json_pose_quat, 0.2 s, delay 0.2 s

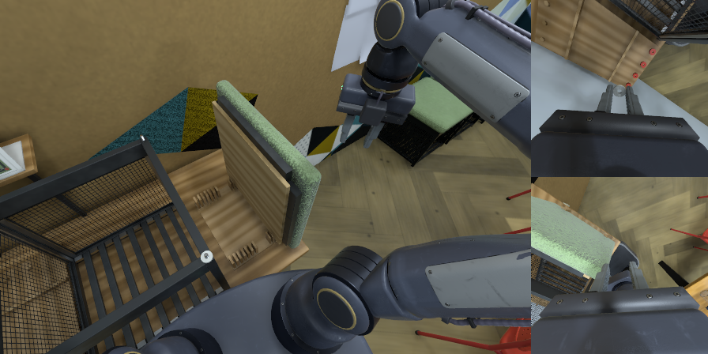R 289 -328 526, 3 -1 -100, -64 -77 -1, 36. L 219 595 343, -3 4 -100, -80 -60 0, 23. Base. Camera 38 -27 881, 53 -22 -82, -38 -92 0
{"right": {"position": [0.289, -0.328, 0.526], "rotation": [0.003, -0.940, 0.342, -0.015], "gripper": 0.036}, "left": {"position": [0.219, 0.595, 0.343], "rotation": [0.014, -0.895, 0.445, 0.023], "gripper": 0.023}, "base": [0.000, 0.000, 0.000]}

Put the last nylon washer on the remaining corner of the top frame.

{"right": {"rotation": [0.003, -0.940, 0.342, -0.014]}, "left": {"position": [0.262, 0.557, 0.428], "rotation": [0.010, -0.889, 0.456, 0.023], "gripper": 0.017}, "base": [0.000, 0.000, -0.001]}
